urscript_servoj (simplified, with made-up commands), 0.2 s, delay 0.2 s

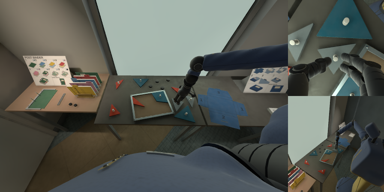R joints 102 60 -124 124 -67 -8 30, 569 -374 74, 0 1 -100, -50 86 1, 22, tips 0 -23 176, 15 21 178, -15 21 178. Torso joints 740. Base. Camera 129 -17 767, 60 -6 -80, -11 -99 -1
servoj([1.7792, 1.0558, -2.1728, 2.1651, -1.1611, -0.1445, 0.5211])
rq_move(218)
set_thumb([0.000, -0.023, 0.176])
set_index([0.015, 0.021, 0.178])
set_middle([-0.015, 0.021, 0.178])
set_torso([0.740])
set_base([0.000, 0.000, 0.0000])

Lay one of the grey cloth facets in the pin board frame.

servoj([1.7699, 1.0533, -2.1777, 2.1584, -1.1567, -0.1524, 0.5175])
set_index([0.015, 0.022, 0.178])
set_base([0.000, 0.000, -0.0006])
